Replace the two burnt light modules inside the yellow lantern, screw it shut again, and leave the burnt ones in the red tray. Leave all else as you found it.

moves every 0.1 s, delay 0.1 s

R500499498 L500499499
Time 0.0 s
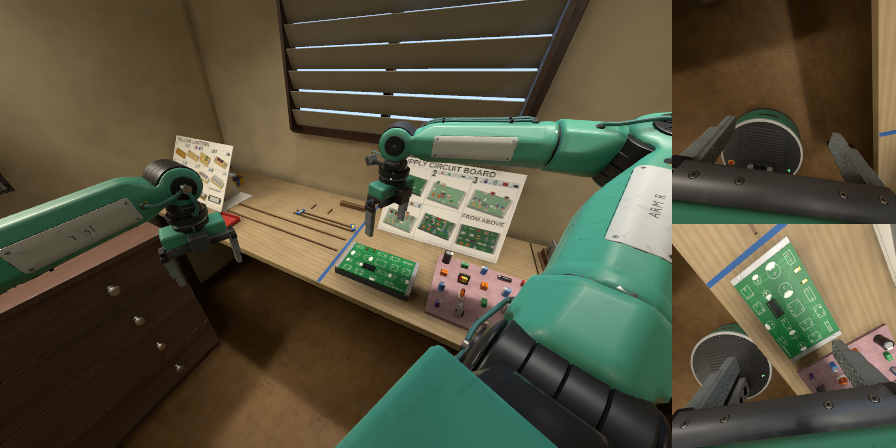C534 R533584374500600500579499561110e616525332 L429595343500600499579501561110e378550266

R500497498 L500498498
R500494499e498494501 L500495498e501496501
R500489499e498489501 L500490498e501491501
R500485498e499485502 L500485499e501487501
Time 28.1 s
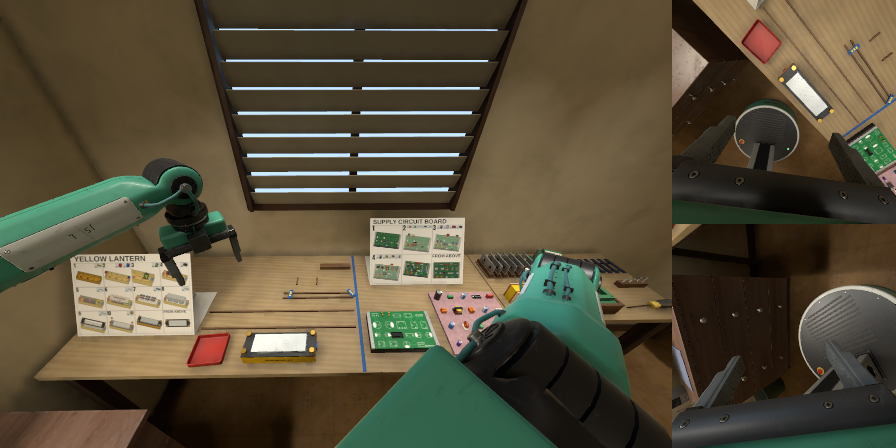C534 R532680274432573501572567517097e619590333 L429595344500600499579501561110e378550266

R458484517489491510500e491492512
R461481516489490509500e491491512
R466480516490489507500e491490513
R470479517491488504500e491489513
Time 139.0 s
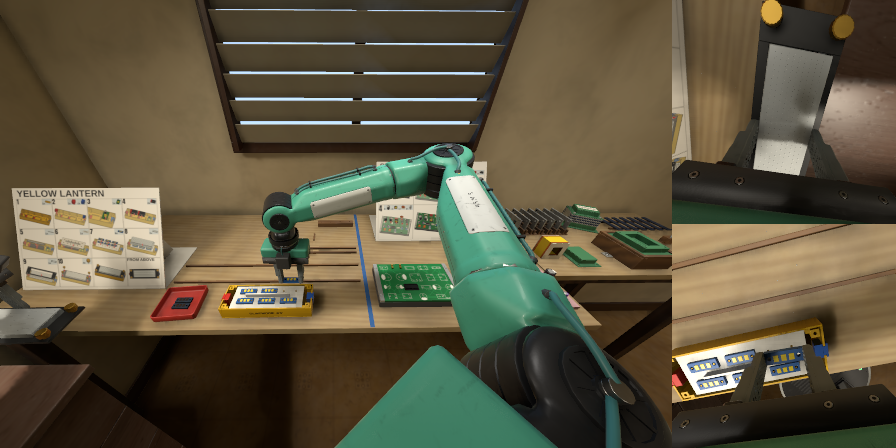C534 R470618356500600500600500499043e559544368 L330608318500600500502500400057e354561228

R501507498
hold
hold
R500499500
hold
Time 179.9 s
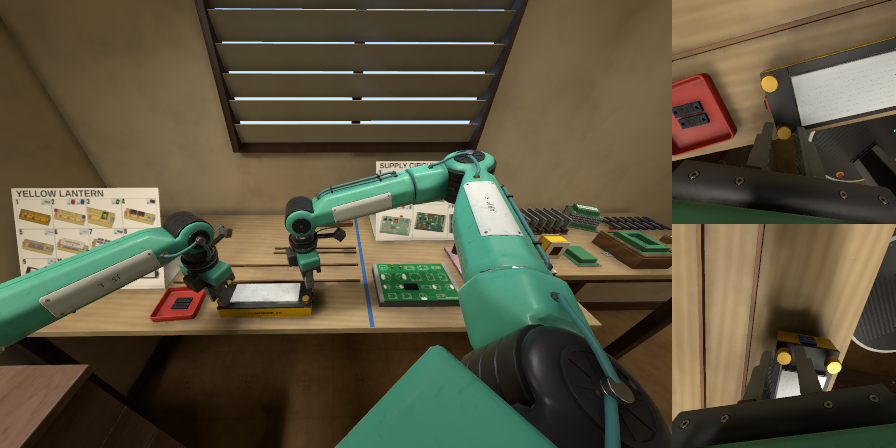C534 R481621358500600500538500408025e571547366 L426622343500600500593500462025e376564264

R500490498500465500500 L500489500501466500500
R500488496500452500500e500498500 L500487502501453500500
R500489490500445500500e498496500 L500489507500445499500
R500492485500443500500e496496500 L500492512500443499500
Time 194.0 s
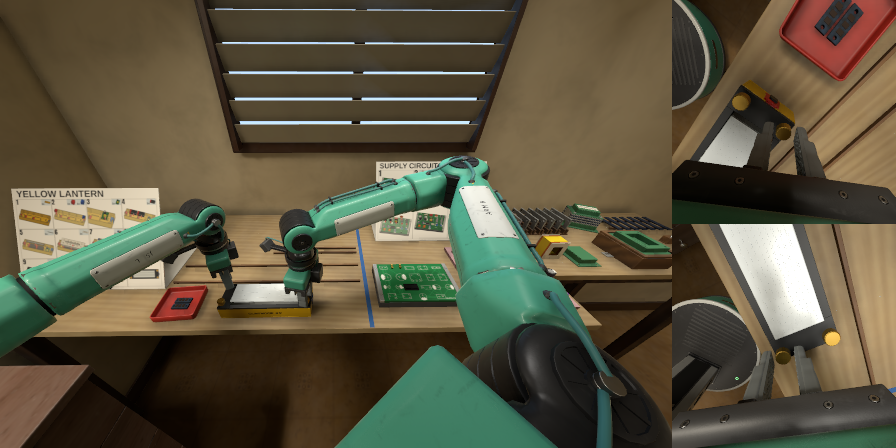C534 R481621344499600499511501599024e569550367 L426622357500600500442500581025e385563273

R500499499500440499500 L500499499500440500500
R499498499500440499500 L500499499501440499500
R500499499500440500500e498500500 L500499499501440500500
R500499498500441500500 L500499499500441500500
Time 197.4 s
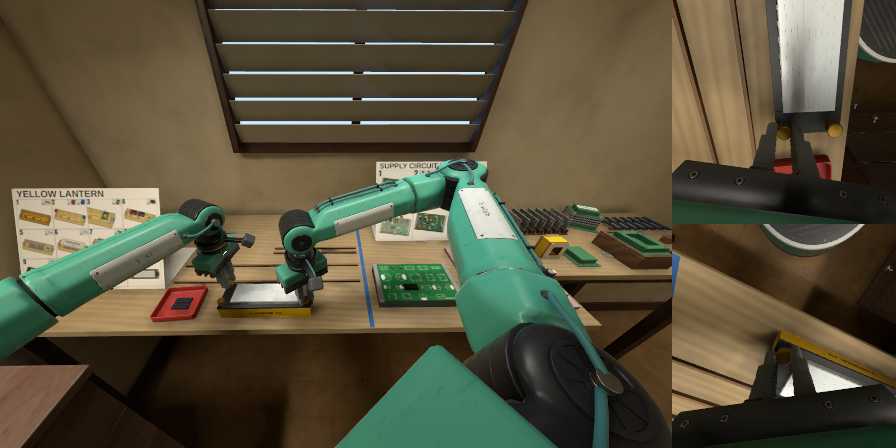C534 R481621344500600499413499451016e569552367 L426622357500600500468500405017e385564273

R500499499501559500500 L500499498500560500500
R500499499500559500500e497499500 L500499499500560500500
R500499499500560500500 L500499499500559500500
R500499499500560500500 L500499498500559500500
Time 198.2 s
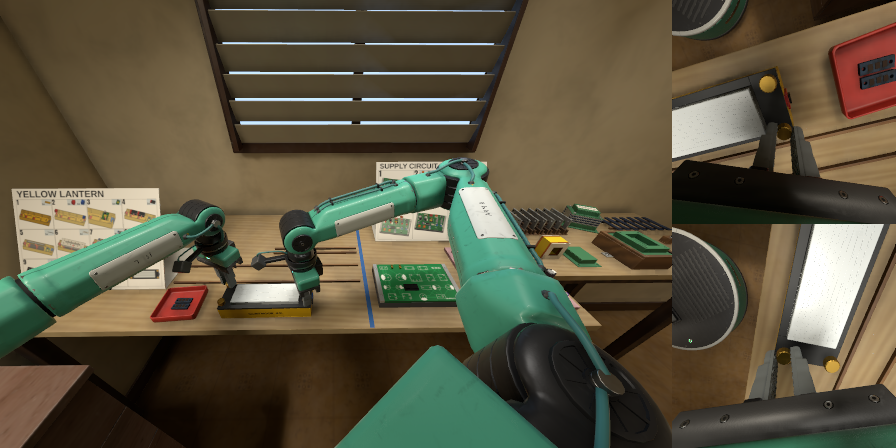C534 R481621344499600500472500596016e570551367 L426622357500600500415500552017e385564273

R500499499500559500500 L499499499500560501500
R500499499501559500500e500498501 L499499499500560501500
R501499499500560500500 L499499499501559500500
R500499498500560500500e498498500 L499499499501559500500
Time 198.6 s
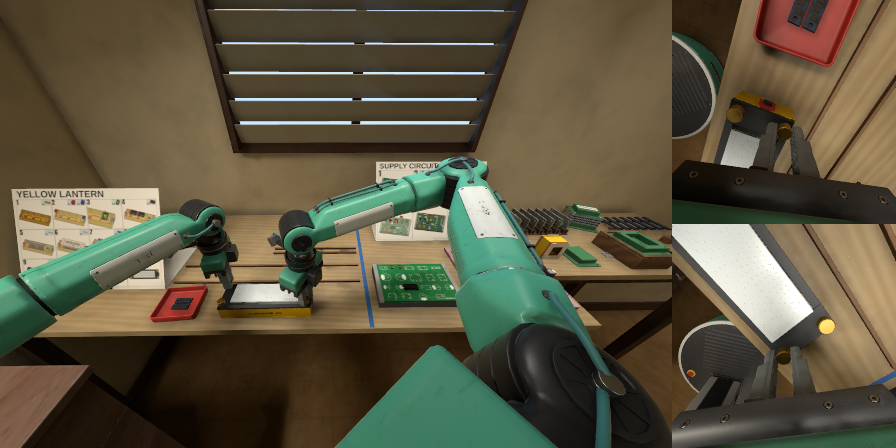C534 R481622344499600500557500582016e569551367 L426623357500600500487500599017e385564273

R500499498500559499500 L499499499500560501500
R500499498500559500500 L499499499500560501500
R500499499500560500500e498498500 L499499499500559500500
R500499499500560500500 L499499499501559500500
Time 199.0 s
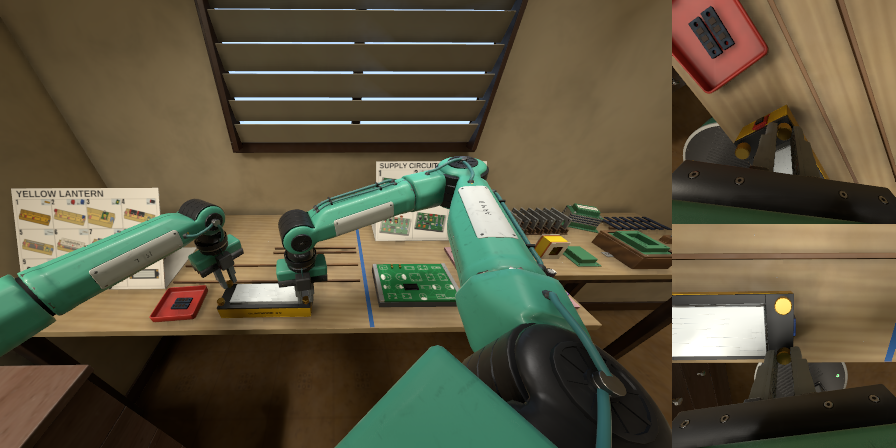C534 R481621344500600500600500507016e569550367 L426622357500600500570500572017e385563273

R500499499500560500500 L499499499501560500500
R500499499500560500500e499499500 L499499499501560501500
R500499499500555500510 L500499499500556501510
R500499499501534500509 L500499499500535501508
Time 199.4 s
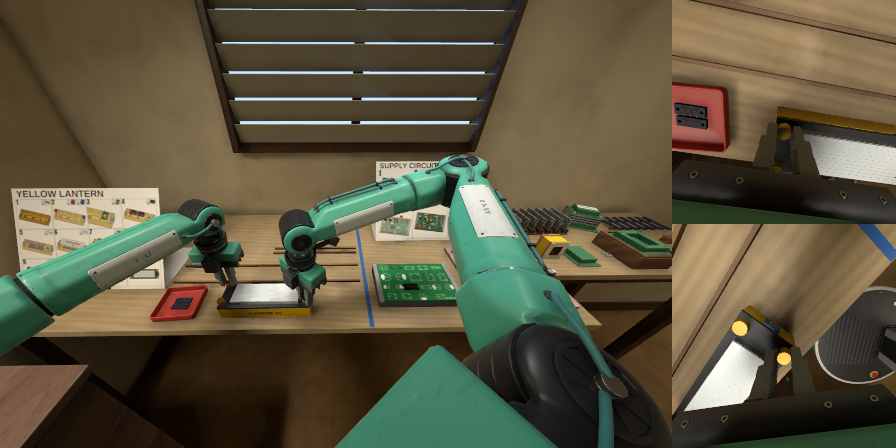C534 R481621344500600500568500427018e569549367 L426622357500600500600500491017e385563273

R500499499500512500500 L500499499
R500499498500502500500
R500499498500496500500 L500499498500496500500
R500499498500475500500 L500499499500475500500
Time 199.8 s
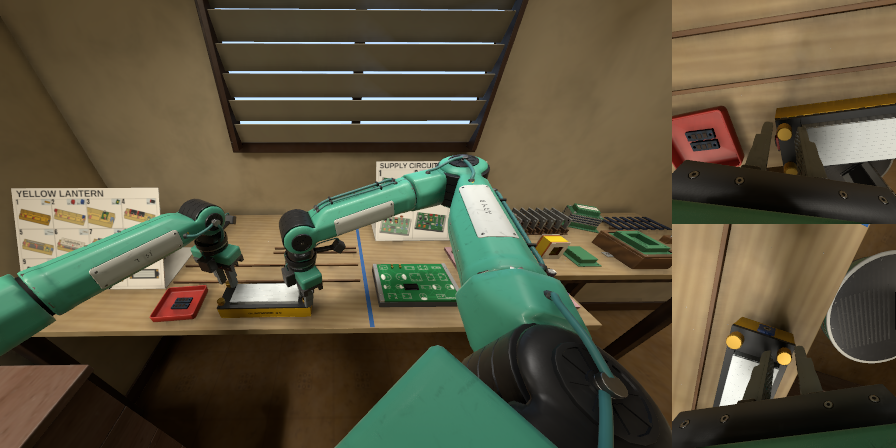C534 R481621344500600500552500415025e569549367 L426622357500600500596500472025e385563273

R500498499500453500500e497500500 L500499499500453499500
R500499499500442500500 L500499499500443499500
R500499499500440500500 L500499498500440500500
R500499499500440500500e498500500 L500499498500440500500
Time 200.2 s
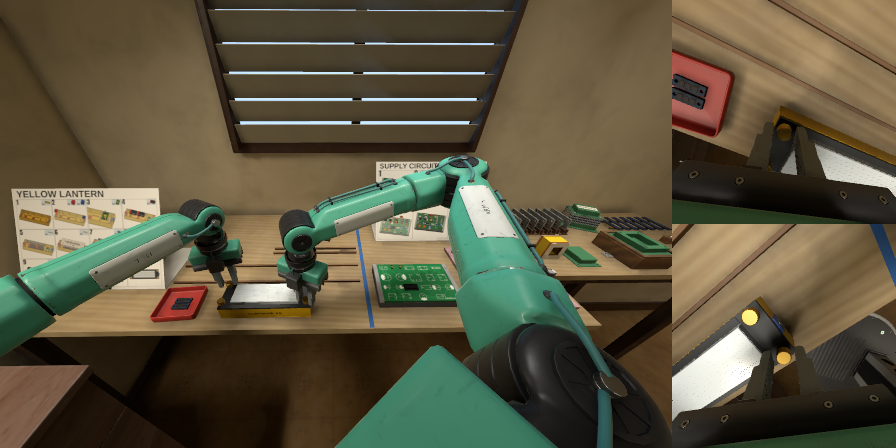C534 R481621344500600499595500468025e569550367 L426622357500600500592500539025e385563273

R500499499500441500500 L500498499500441500500
R499499499501441500500 L500498499500440500500
R500499499501441500500e497500500 L500499499500440500500
R500499499500440499500 L500499499501440500500
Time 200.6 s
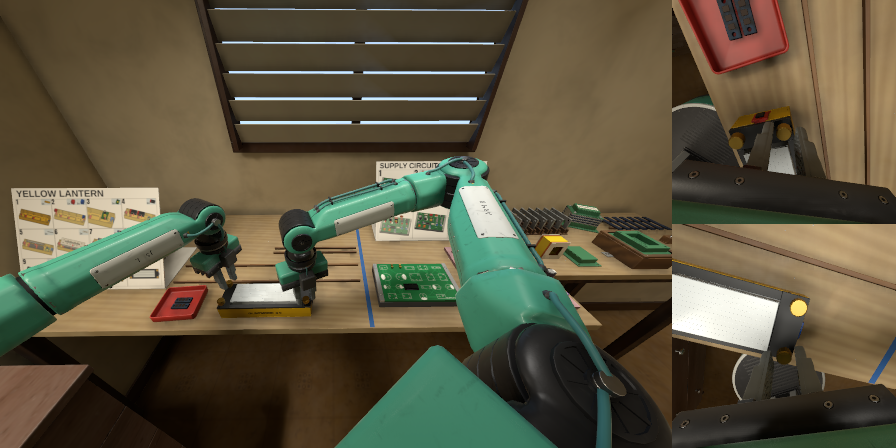C534 R481621344499600500585500553025e569550367 L426622357500600499527501596025e386563273

R500499498500440499500 L500499498501441499500
R500499498500441500500e498500500 L500499498500441499500
R500499499500440500500 L500499499500440500500
R500499499500440500500 L500499499500441500500
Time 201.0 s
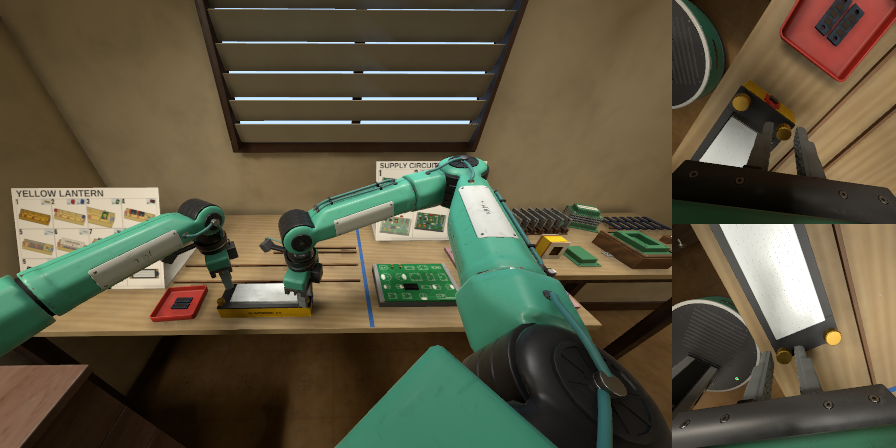C534 R481621344500600500511500599025e569550367 L426622357500600500441500581025e385563273

R500499499500440500500e498501500 L500499499500441500500
R500499499500441500500 L500499498500440499500
R500498499500441500500 L500499498500440500500
R500499499500441500500e497500500 L499499499500441500500
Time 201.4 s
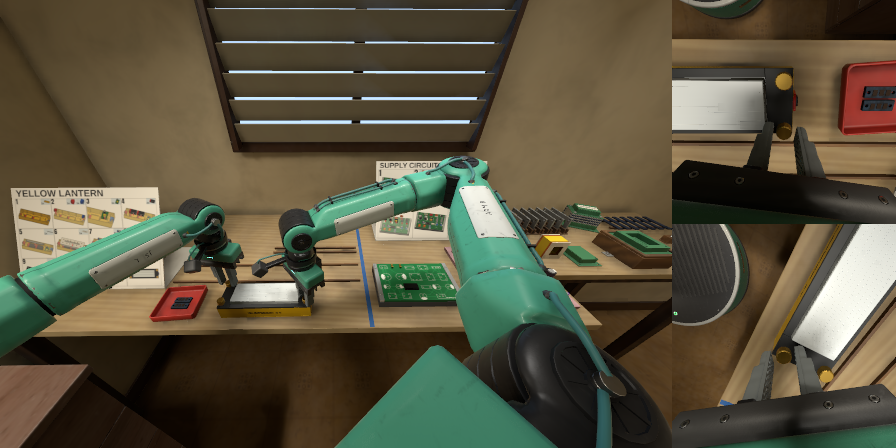C534 R481621344500600499429500570025e569550367 L426622357500600500400500504025e385563273

R500499499500440500500 L500499499500441500500
R500499498501440500500 L500499498500440500500
R500499498501440500500e499502501 L500499498500440500500
R500499499500441500500 L500499499500440500500
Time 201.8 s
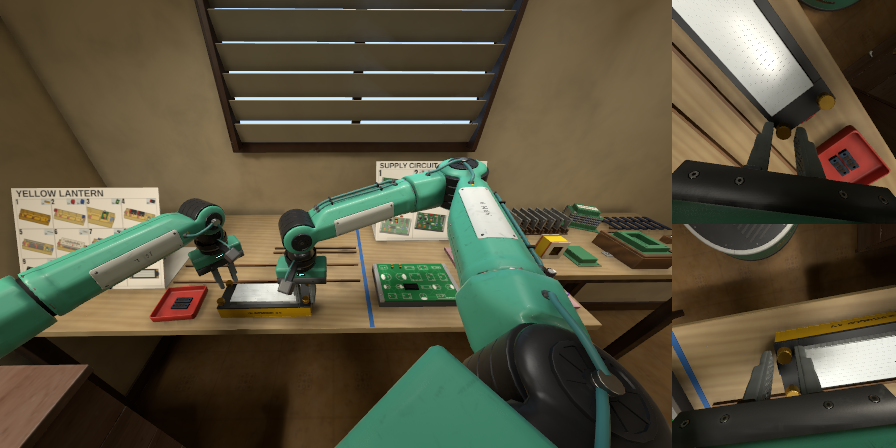C534 R481621344500600500401500488025e569551367 L426622357500600500434500425025e385564273

R499499499500441500500e497499500 L500499499500440500500
R500500499500440500500 L500500499500441500500
R500498499500440500500 L500498499500441500500
R500498499500441500500e498500500 L500498499500440499500
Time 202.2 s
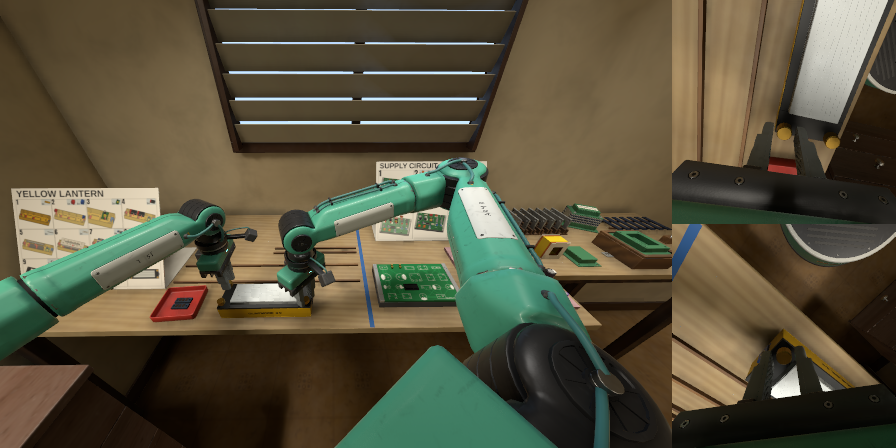C534 R481621344500600500447500415025e569551367 L426622357500600500517500402025e386564273

R500499499500445500500 L500499498501444499500
R499499499500465500500 L499499498500466500500
L500499499500488500500
hold
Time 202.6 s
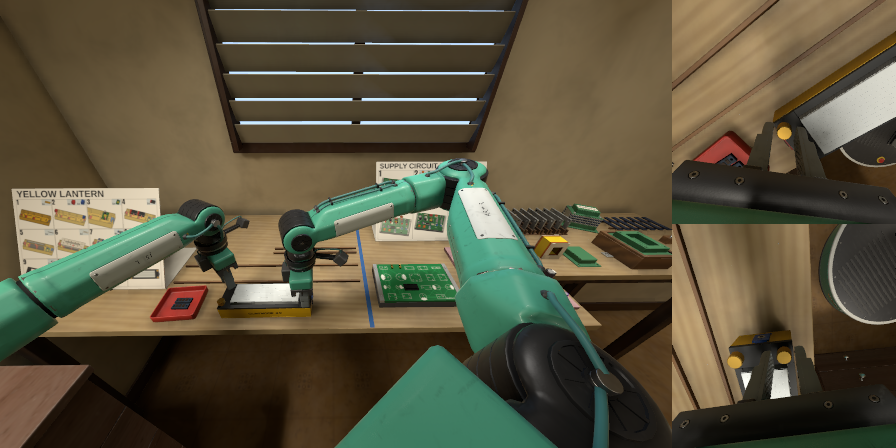C534 R481621344500600500509500400025e569552367 L426622357500600500573500432025e385565273

hold
R500499498500500500489 L499498498500500500489
hold
L500499499
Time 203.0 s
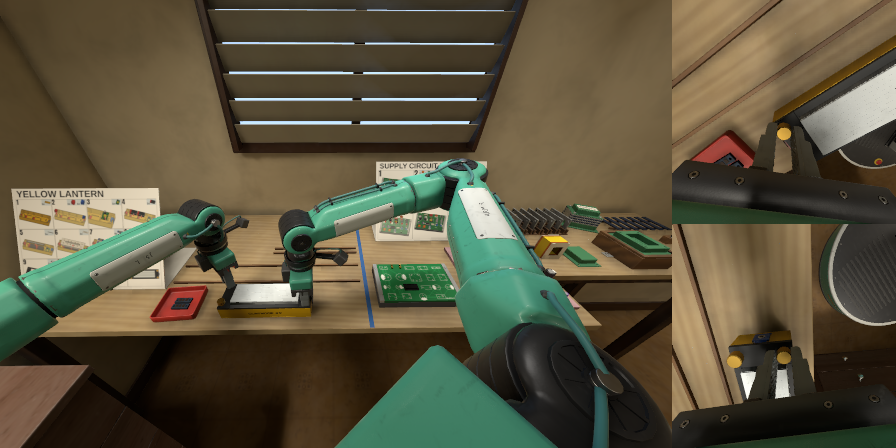C534 R481621344500600500509500400017e569552367 L426622357500600500574500432017e385565273

R500499499500500500496
R500499499500504500500 L500499499500505500496
R500499499500525500500 L500499499500525500500
R500499499500547500500e498498500 L500499499500547500500
R500499499500558500500 L500499499501558500500
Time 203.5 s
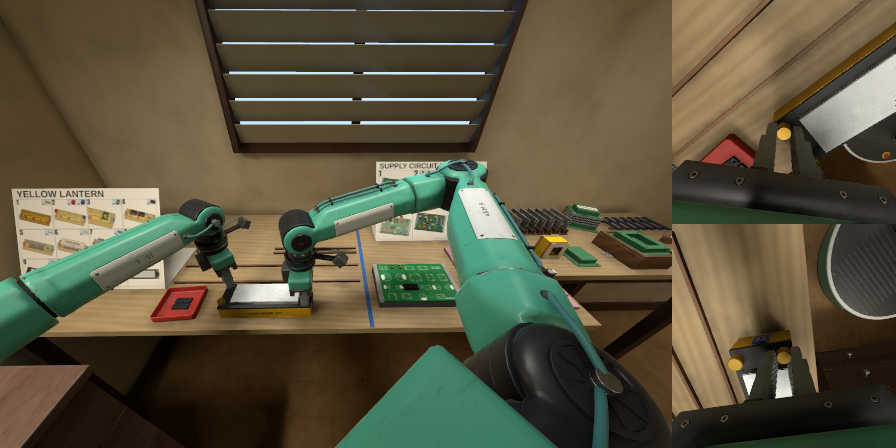C534 R481621344500600500494500400017e569552367 L426622357500600500562500422016e385565273

R500499499501560500500 L500499499501560500500
R500499499501559500500e497498500 L500499499501559501500
R500499499500559500500 L500499499501559501500
R500499499500560500500 L500499499500559500500
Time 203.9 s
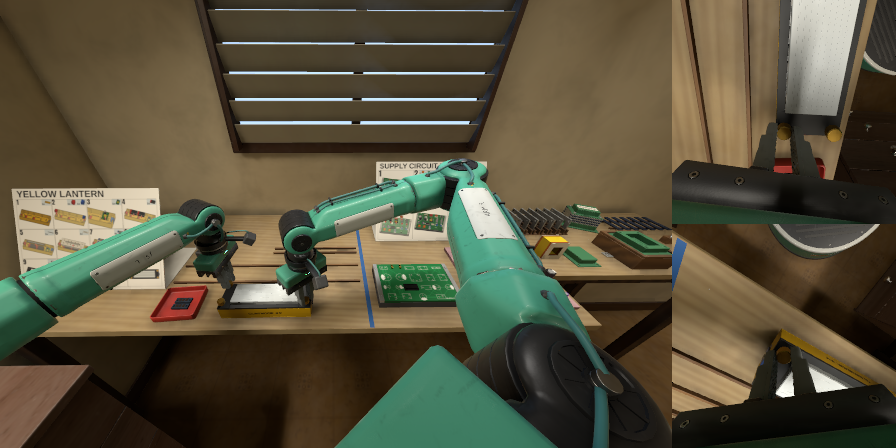C534 R481621344500600500419500441017e569551367 L426622357500600500479500402016e385564273

R500499499500560500500e497499500 L500499499500560500500
R500499499500559500500 L500499499501560500500
R500499499500559500500 L500499499501559500500
R500499499500560500500e497500500 L500499499501559500500
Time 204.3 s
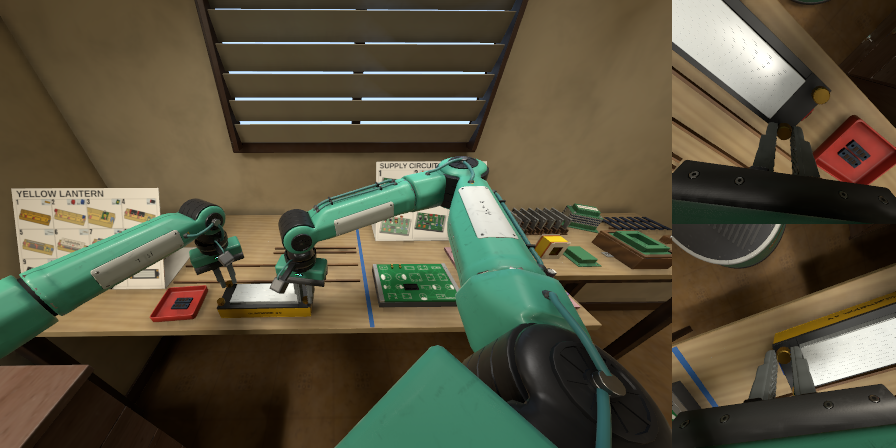C534 R481621344500600500404500527017e569550367 L426622357500600500410500456016e386564273

R500499499501560500500 L500499499501560500500
R500499499501560500500 L500499499500560500500
R500499499500560500500e498498500 L499499498500560500500
R500499499500559500500 L499499499501560500500
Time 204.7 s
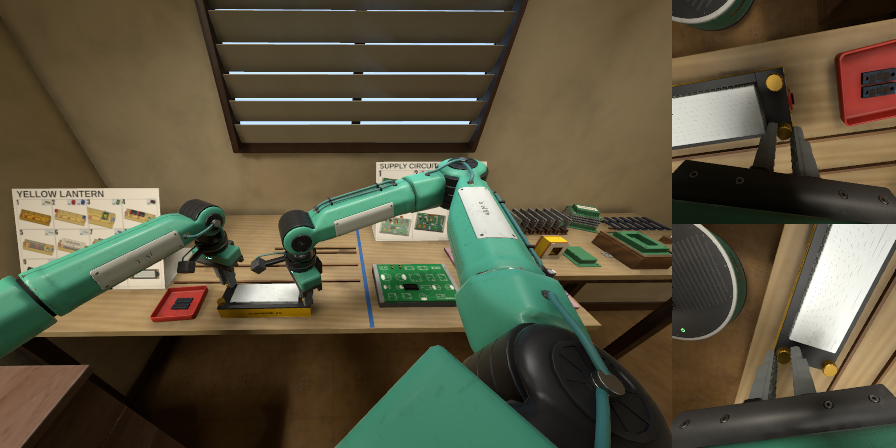C534 R481621344500600500461500592017e569551367 L426622357500600500409500542016e386564273

R500499499500559500500 L499499499501559500500
R500499498500560500500e498499500 L500499499500559501500
R500499498500560500500 L500499499500560501500
R500499498500559500500 L500499499501560500500
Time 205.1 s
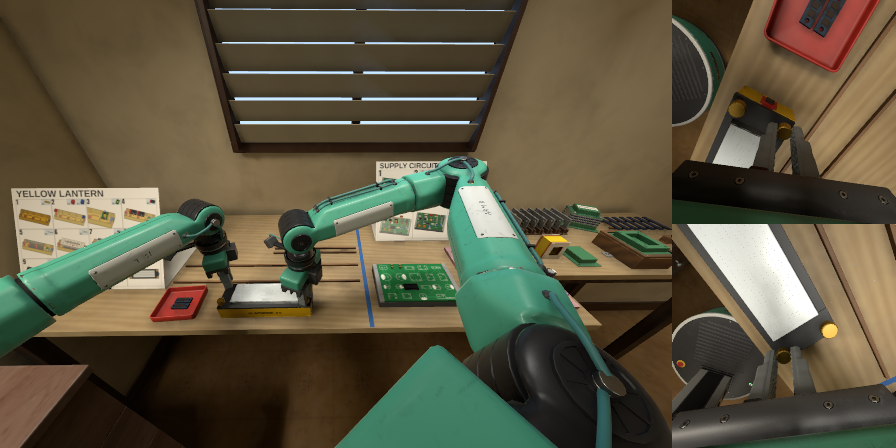C534 R481621344500600500548500588017e569550367 L426622357500600500476500597016e385563273

R500499498500559500500e500500501 L500499499501559500500
R500499498500560500500 L499499499501559500500
R500499499500560500500e499498500 L499499499501560501500
R500499499500560500500 L499499498501560501500
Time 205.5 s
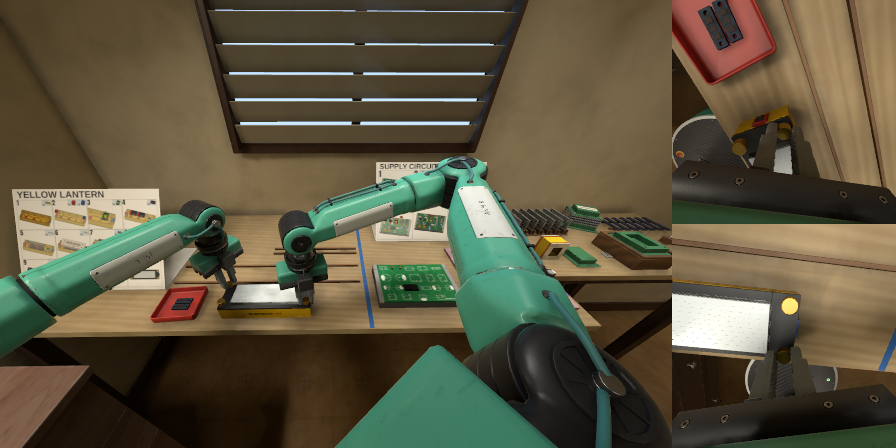C534 R481622344500600500598500518017e569551367 L426623357500600500561500579016e385564273

R500499499501560500500 L499499498500560501500
R501499499501559500500e499499500 L500499499500559500500
R501499499500555500510 L500499499500555500510
R500499499500535500508 L500499499500535501509
